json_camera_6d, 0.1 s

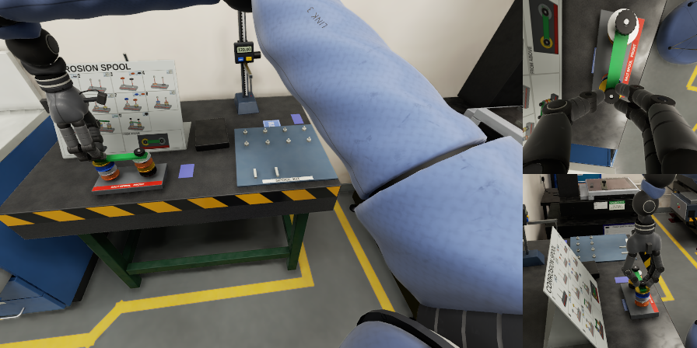R -457 -67 651, -1 72 69, 25 67 -70, 16, tips 0 -20 176, 15 18 178, -15 18 178. Base. Camera 531, 0 -72 -69
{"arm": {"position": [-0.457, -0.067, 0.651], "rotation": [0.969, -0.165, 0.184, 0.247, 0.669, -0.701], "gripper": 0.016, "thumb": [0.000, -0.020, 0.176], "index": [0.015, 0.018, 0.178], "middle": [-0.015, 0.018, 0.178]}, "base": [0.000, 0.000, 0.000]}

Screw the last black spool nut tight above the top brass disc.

{"arm": {"position": [-0.456, -0.066, 0.652], "rotation": [0.980, 0.140, -0.140, -0.198, 0.676, -0.710], "gripper": 0.001, "thumb": [0.000, -0.010, 0.173], "index": [0.015, 0.007, 0.174], "middle": [-0.015, 0.012, 0.175]}, "base": [0.000, 0.000, 0.000]}
